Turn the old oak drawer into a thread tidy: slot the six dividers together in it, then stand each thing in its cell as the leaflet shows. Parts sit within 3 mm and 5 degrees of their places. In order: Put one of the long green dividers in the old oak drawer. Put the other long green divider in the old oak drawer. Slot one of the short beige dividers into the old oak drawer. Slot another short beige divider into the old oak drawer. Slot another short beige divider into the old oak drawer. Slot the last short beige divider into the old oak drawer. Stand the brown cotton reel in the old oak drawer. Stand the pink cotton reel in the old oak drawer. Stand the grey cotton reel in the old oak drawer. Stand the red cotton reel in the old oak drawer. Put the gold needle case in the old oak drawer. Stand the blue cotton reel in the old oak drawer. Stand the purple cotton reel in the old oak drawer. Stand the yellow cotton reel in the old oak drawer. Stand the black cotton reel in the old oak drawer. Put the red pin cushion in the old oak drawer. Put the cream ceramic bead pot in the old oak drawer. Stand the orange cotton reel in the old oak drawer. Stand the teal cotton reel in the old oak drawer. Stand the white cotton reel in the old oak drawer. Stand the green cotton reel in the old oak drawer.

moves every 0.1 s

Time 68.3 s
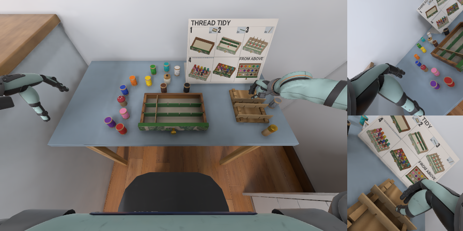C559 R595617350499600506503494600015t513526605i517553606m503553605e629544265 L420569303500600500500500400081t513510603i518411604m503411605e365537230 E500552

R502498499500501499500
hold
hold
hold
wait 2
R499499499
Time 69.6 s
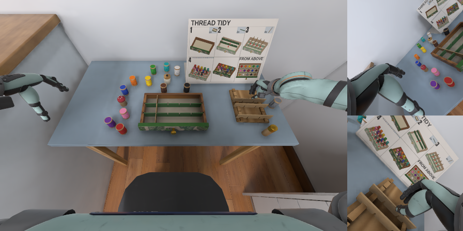C559 R596617350500600506503494600015t513526605i517553606m503553605e629544266 L420569303500600500500500400081t513510603i518411604m503411605e365537230 E500552

R499512498
R499513498
R500512499500501500500
R500508499
R500504499
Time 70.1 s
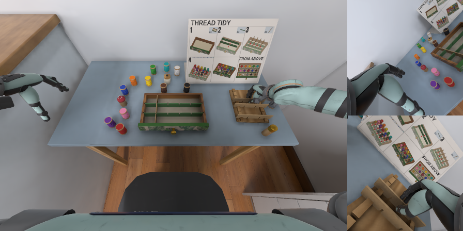C559 R595624350500600507504493600015t513526605i517553606m503553605e628548267 L420569303500600500500500400081t513510603i518411604m503411605e365537230 E500552

hold
hold
Rt500503500i500496500m500497500
Rt500506500i500494500m500495500
Ri500494500m500495500
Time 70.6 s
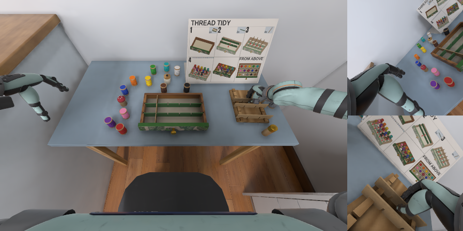C559 R595625350500600507504493600007t513530605i517549606m503550606e628549267 L420569303500600500500500400081t513510603i518411604m503411605e365537230 E500552

Rt500505500i500494500m500494500
Rt500505500i500494500m500494500
Rt500505500m500494500
Rt500504498i500496498m500499499
Rt500508496i500495497m501499498
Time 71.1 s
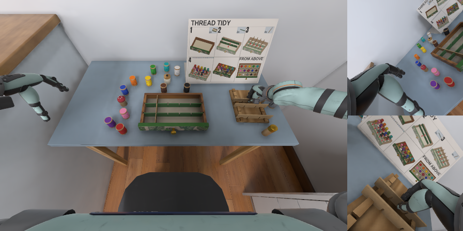C559 R595625350500600507504493600000t513532605i518544606m503545606e628549267 L420569303500600500500500400081t513510603i518411604m503411605e365537230 E500552

R500498499i500496498
R500490499t501509497i499494498m500497498
R499482499m500496499
R494474498500498500500
R487470497500495500500
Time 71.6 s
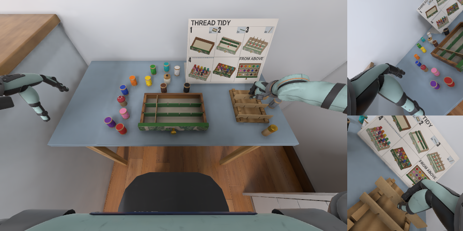C559 R593616350500600507502493600000t513533604i517544606m503545605e629545265 L420569303500600500500500400081t513510603i518411604m503411605e365537230 E500552

R477478496500490500500
R469489495500485500500
R463495494500482500500
R461498493500481500500
R459499493500481501500
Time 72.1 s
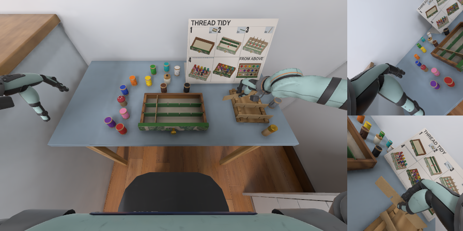C559 R575612347498600507472493596000t513533604i517544606m503544605e627544268 L420569303500600500500500400081t513510603i518411604m503411605e365537230 E500552

R460499494500481501500e491502517
R460498493500482500500
R460498493500482500500
R460499494500482501500
R460498494500481501500
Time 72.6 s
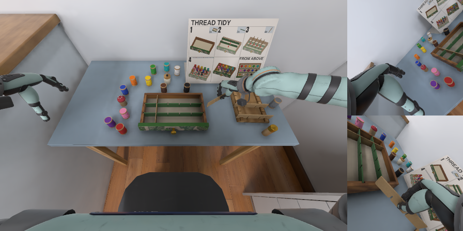C559 R552612344496600506440493580000t513533604i517544606m503544605e622546277 L420569303500600500500500400081t513510603i518411604m503411605e365537230 E500552

R460498493500481500500
R460499493500482500500
R460499493500482501500
R460498494500482501500
R460498494500482500500
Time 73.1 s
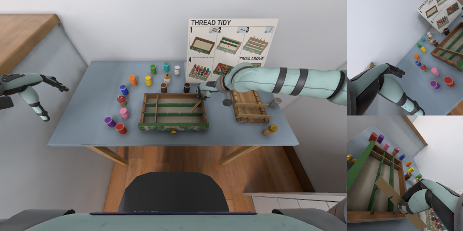C559 R530612341494600504416493554000t513533604i517544606m503544605e613548289 L420569303500600500500500400081t513510603i518411604m503411605e365537230 E500552

R460498493500481500500
R460498493500481500500
R460498493500482500500
R460498493500482501500
R461499493500482501500
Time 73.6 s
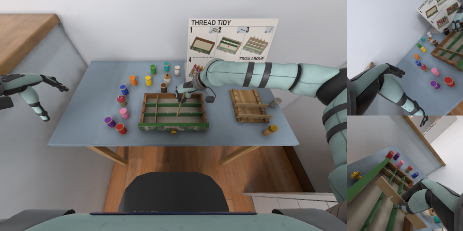C559 R507612338493600501402493521000t513533604i517544606m503544605e598553300 L420569303500600500500500400081t513510603i518411604m503411605e366537230 E500552

R463499494501482501500
R468500495501483500500
R477502496500489500500e476506509
R486504497500495501500
R495502497
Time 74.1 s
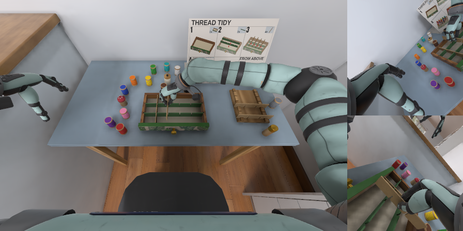C559 R493614336493600500400493499000t513533604i517544606m503544605e584557306 L420569303500600500500500400081t513510603i518411604m503411605e366537230 E500552

R500500498
hold
hold
R501498499
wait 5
R502499499
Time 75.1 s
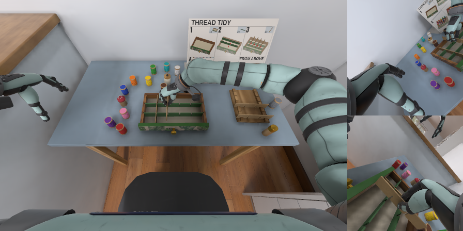C559 R493614336493600500400493499000t513533604i517544606m503544605e584558306 L420569303500600500500500400081t513510603i518411604m503411605e366537230 E500552

hold
R502498499
hold
hold
R501500499500499501500
R501501499501498502500
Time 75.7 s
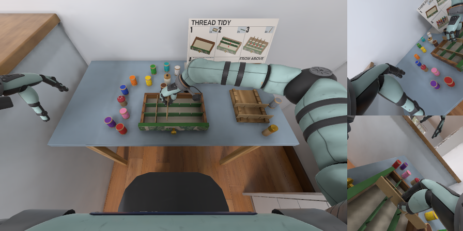C559 R494614336492600500400492499000t513533604i517544606m503544605e584558306 L420569303500600500500500400081t513510603i518411604m503411605e366537230 E500552

R501502498501498502500
R502502498500498502500
hold
hold
hold
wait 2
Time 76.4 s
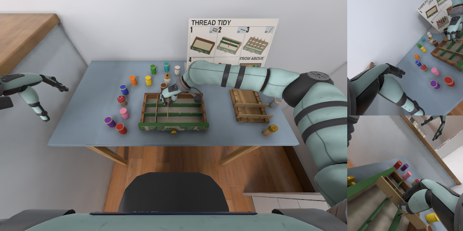C559 R494615335489599500401489496000t513533604i517544606m503544605e585560305 L420569303500600500500500400081t513510603i518411604m503411605e366537230 E500552

R500499499
R499501499
R500503499
R501505499
R501507499
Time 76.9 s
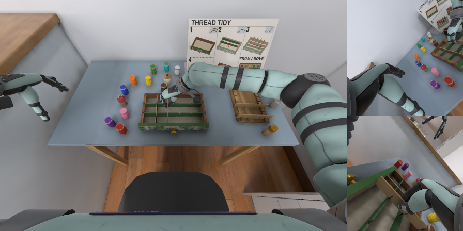C559 R494618336489599500401489496000t513533604i517544606m503544605e584562305 L420569303500600500500500400081t513510603i518411604m503411605e366537230 E500552

R501506498
R501503499
hold
hold
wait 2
R501502499
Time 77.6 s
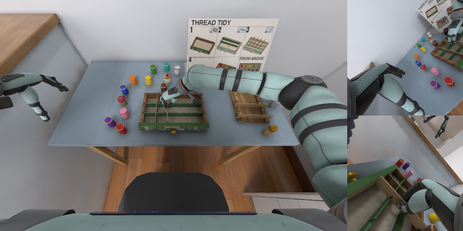C559 R494619335489599500401489496000t513533604i517544606m503544605e584563305 L420569303500600500500500400081t513510603i518411604m503411605e366537230 E500552

R501506499
R501508499501500500500
R501509498
R501508498
R500505499
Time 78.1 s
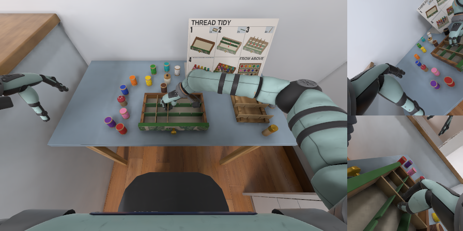C559 R494624335490599501401490496000t513533604i517544606m503544605e584566304 L420569303500600500500500400081t513510603i518411604m503411605e366537230 E500552

R500502499
R501500499
hold
hold
hold
R501499499t500504499i500497499m500499499
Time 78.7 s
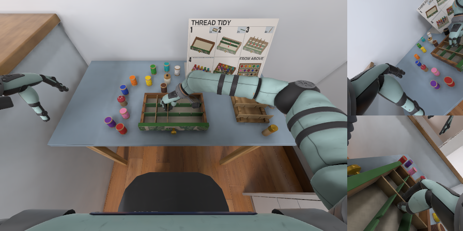C559 R493625336489599501401490496000t513533604i517544606m503544605e583567304 L420569303500600500500500400081t513510603i518411604m503411605e366537230 E500552

Rt499500500i500499500m500499500
Rt500499500i500501500m500501500
Rt500498500i500502500m500502500
Rt500498500i500503500m500503500
R501497499t500497500i500503500m500503500
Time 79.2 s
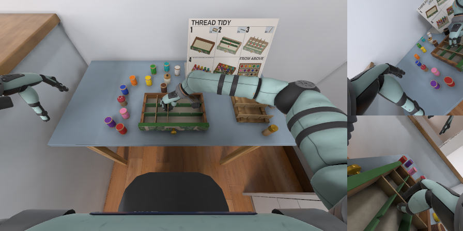C559 R494625335490599501401490496003t513531605i517546606m503546605e583567304 L420569303500600500500500400081t513510603i518411604m503411605e366537230 E500552

R501490499t500495500i500507500m500507500
R501482499t500496500
R502471499i500504500m500504500
R505464499m500501500
R514470499500505500500e515477498
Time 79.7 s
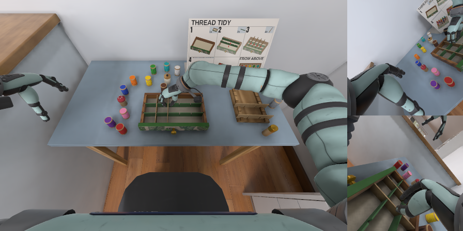C559 R494614335489599501401490496014t513526605i517553606m503553605e586560305 L420569303500600500500500400081t513510603i518411604m503411605e366537230 E500552

R524481500499511500500e523479494
R532492501499515500500
R537499502499517500500
R538501502499518500500
R538502501500518500500
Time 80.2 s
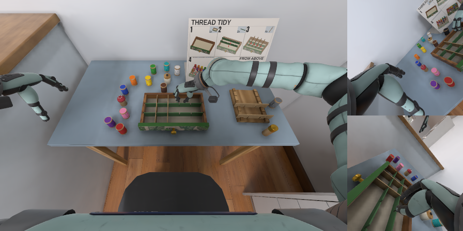C559 R511610337490599503404490525014t513526605i517553606m503553605e601551298 L420568303500600500500500400081t513510603i518411604m503411605e365537230 E500552

R539502501500517500500
R538501501499517499500
R538502501499518499500
R538502502499518500500
R539502502500517500500
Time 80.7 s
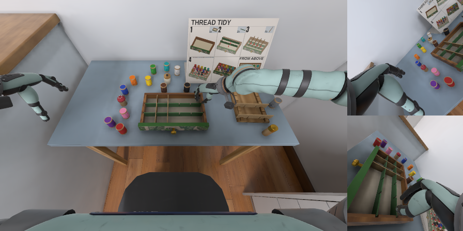C559 R533611338492600505418490556014t513526605i517553606m503553605e615547287 L420568303500600500500500400081t513510603i518411604m503411605e365537230 E500552

R539502501500517499500
R538501501499518499500
R538501502499518499500
R537502502500518500500
R537502502500518500500
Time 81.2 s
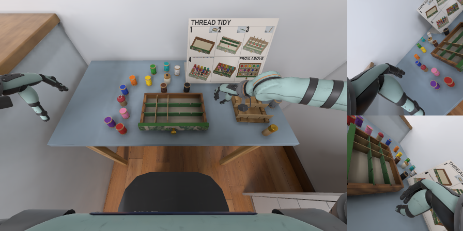C559 R554613339494600507441491581014t513526605i517553606m503553605e624546274 L420568303500600500500500400081t513510603i518411604m503411605e365537230 E500552

R538502501500517499500
R538502502500517499500
R538502502499518499500
R538501502499518499500
R538501502500518499500
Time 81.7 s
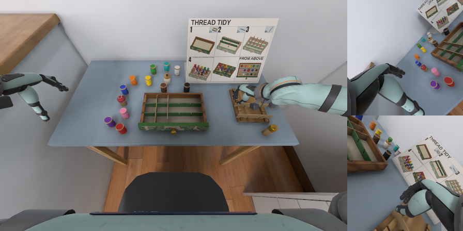C559 R575614341497600507472493596014t513526605i517553606m503553605e629544265 L420568303500600500500500400081t513510603i518411604m503411605e365537230 E500552

R538502501500518500500
R535501501500516500500
R532501502500515499500
R525501501500512499500
R516499500500507499500
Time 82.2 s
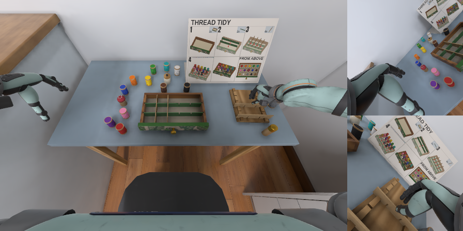C559 R593616342499600507501493600014t513526605i517553606m503553605e631542260 L420568303500600500500500400081t513510603i518411604m503411605e365537230 E500552

R508499500500504499500e499497502
hold
R499498499500500500500
hold
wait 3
R499499499
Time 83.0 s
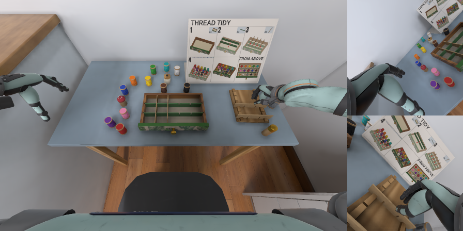C559 R595616342500600507504493600014t513526605i517553606m503553605e631541260 L420569303500600500500500400081t513510603i518411604m503411605e365537230 E500552

hold
R499498499
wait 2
R500499499
R500502499
R500507499
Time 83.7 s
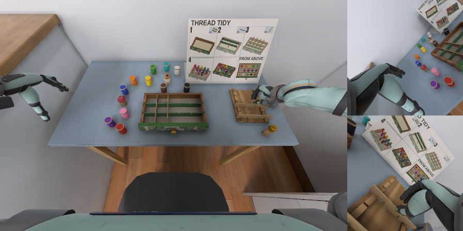C559 R595617342500600507504493600014t513526605i517553606m503553605e631542260 L420569303500600500500500400081t513510603i518411604m503411605e365537230 E500552

R500511498
R501513498
R501513499
R500511499
R500506499
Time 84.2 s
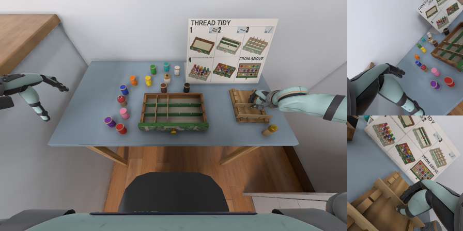C559 R595624342500600507504493600014t513526605i517553606m503553605e630546261 L420569303500600500500500400081t513510603i518411604m503411605e365537230 E500552

R500502499
hold
hold
Rt500506500i500493500m500495500
hold
Rt500506500i500492499m500494500
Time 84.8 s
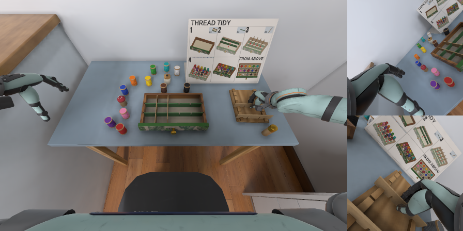C559 R595625342500600507504493600007t513530605i517548606m503549606e630547261 L420569303500600500500500400081t513510603i518411604m503411605e365537230 E500552

Rt500506500i500493499m500494500
R500494499t500506500m500494500
R500486499t500503499i500498499m500499499
R497478499501499500500t501507496i500495497m500499498
R492471498500498500500t501508496
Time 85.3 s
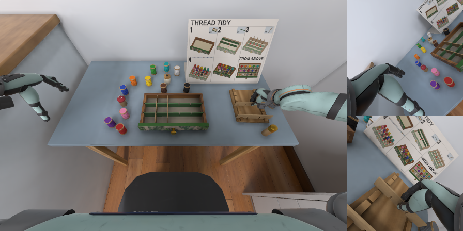C559 R595620342500600507503493600000t513532605i518544605m503545605e631544260 L420569303500600500500500400081t513510603i518411604m503411605e365537230 E500552

R484474498500493500500t501509497i500494498m500497499
R477484497500487500500
R471492497500483500500
R467497497500482500500
R466499497500481500500
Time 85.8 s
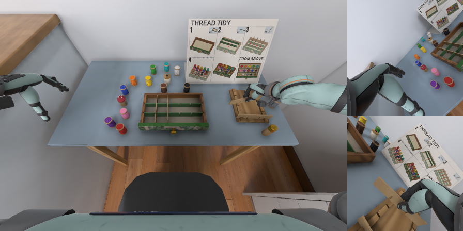C559 R581613341499600507479493598000t513533605i518544606m503545605e630542262 L420569304500600500500500400081t513510603i518411604m503411605e365537230 E500552

R465498497500481501500
R465498496500482501500
R465498496500482500500
R466499496500482500500e491503518
R466499497500481501500e490501519
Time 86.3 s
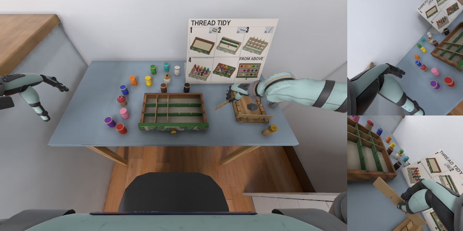C559 R562613340497600506446493584000t513533605i518544606m503545605e626544270 L420569304500600500500500400081t513510603i518411604m503411605e365537230 E500552

R466499497500481501500
R465498497500482500500
R465498497500482500500
R466499496500482500500
R466498496500482500500
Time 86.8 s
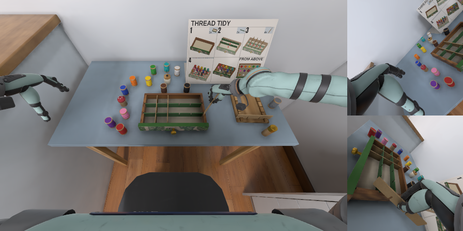C559 R542613338495600504420493560000t513533605i518544606m503545605e619546282 L420569304500600500500500400081t513510603i518411604m503411605e365537230 E500552

R466498497500482500500
R465499496500481501500
R465498496500481501500
R466498497500482500500
R466498497500482500500
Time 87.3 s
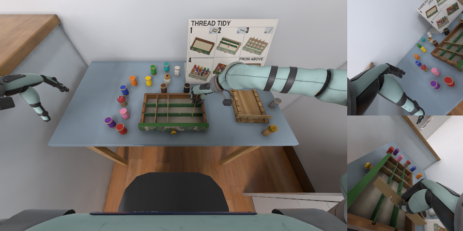C559 R523613337494600502404493528000t513533605i518544606m503545605e608551293 L420569303500600500500500400081t513510603i518411604m503411605e365537230 E500552

R467499497500482500500
R470499497500482500500
R476501497501485501500
R483504497501492501500
R491504498
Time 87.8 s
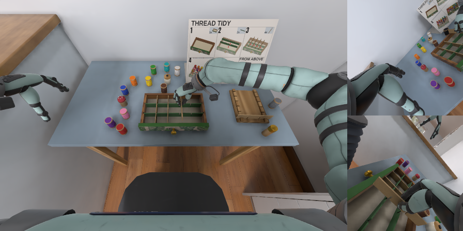C559 R508614336493600500400493500000t513533605i518544606m503545605e596557301 L420569303500600500500500400081t513510603i518411604m503411605e366537230 E500552

hold
R501499499500500500500
hold
hold
hold
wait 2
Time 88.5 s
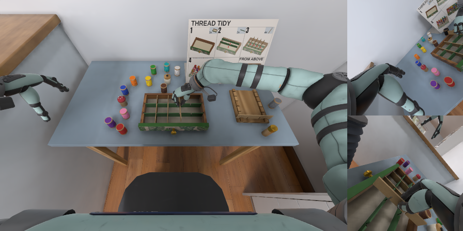C559 R507615336493600500400493500000t513533605i518544606m503545605e595558302 L420569303500600500500500400081t513510603i518411604m503411605e366537230 E500552

R502498499
hold
hold
hold
R500501499500502501500
R500503499501504502500
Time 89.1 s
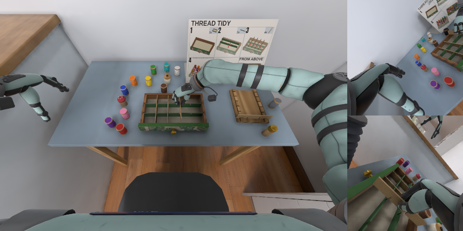C559 R507615336493600500400493501000t513533605i518544606m503545605e595558301 L420569303500600500500500400081t513510603i518411604m503411605e366537230 E500552

hold
R501499498
hold
hold
Rt502509498i499493498
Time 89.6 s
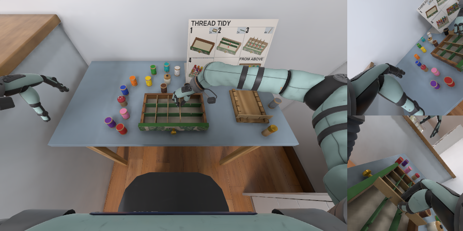C559 R507616336491600501400491503000t513533605i518544606m503545605e596558301 L420569303500600500500500400081t513510603i518411604m503411605e366537230 E500552

hold
hold
hold
hold
hold
hold
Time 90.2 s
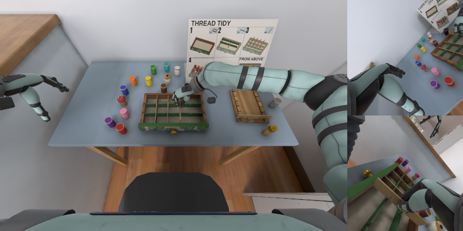C559 R507616336491600501400491503000t513533605i518544606m503545605e596558301 L420569303500600500500500400081t513510603i518411604m503411605e366537230 E500552

R501499500498501499500
R500499500497502498500
R500498500498501498500
hold
hold
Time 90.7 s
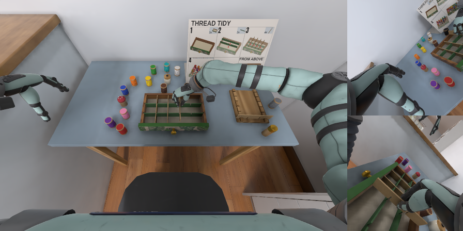C559 R507616336494600498400494505000t513533605i518544606m503545605e594558302 L420569303500600500500500400081t513510603i518411604m503411605e366537230 E500552

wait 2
R501500499
R500501499
R500503499499500500500e497501502
R501506499e498502501
R501507499
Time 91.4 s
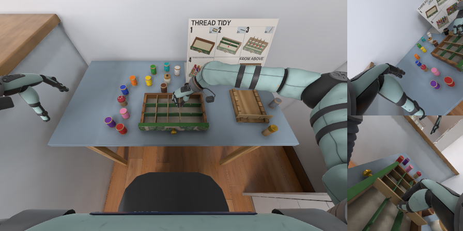C559 R507618336494600497400494505000t513533605i518544606m503545605e594558302 L420569303500600500500500400081t513510603i518411604m503411605e366537230 E500552

R501505499
R501502499
hold
hold
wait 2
R500505499
